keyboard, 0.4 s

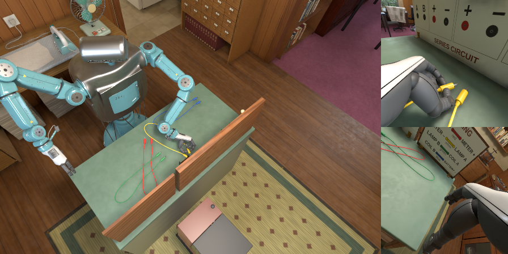R -574 1140 448, 0 100 0, 69 0 -73, 96, tips 15 -12 123, 21 106 124, 4 106 125. L 49 1297 598, 27 70 -66, -93 1 -37, 1, tips 19 -34 106, 19 -57 108, 6 -44 70. Base. Camera 1294, 4 86 51, 100 -4 0

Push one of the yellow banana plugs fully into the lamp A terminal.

L> d3 r20 w9 x1 thumb 0 1 1 index 0 -1 2 middle 0 0 -4
